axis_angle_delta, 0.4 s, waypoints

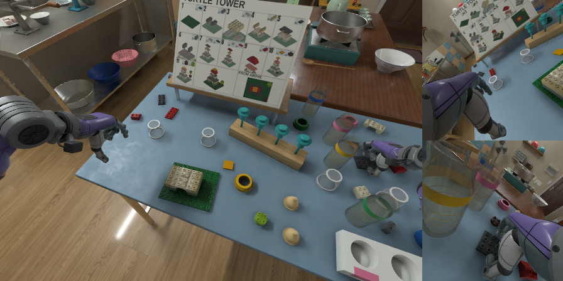R 490 -524 760, 0 0 -100, 99 -17 0, 26, tips 16 18 107, 17 75 108, 6 44 72, -10 40 63. L 472 269 887, 0 0 -100, -94 34 -1, 50, tips 15 -2 124, 15 -91 125, 6 -44 74, -10 -40 66. Base. Head 0 52. Camera 159 0 1313, 62 0 -79, 0 -100 0

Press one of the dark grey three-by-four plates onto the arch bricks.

right position: 0.0 0.0 2.2; rotation: 0.38 -0.16 -0.91 0.7; gripper: 1.2; thumb: 0.1 1.5 -0.4; index: 0.2 -1.3 -0.5; middle: 0.0 0.0 -0.5; ring: 0.0 0.0 -0.5
left position: 0.0 0.0 0.0; gripper: 5.0; thumb: 0.0 0.0 0.0; index: 0.0 -0.1 0.0; middle: 0.0 0.0 0.0; ring: 0.0 0.0 0.0
base: 0.0 0.0 0.0
head: -0.1 -0.2
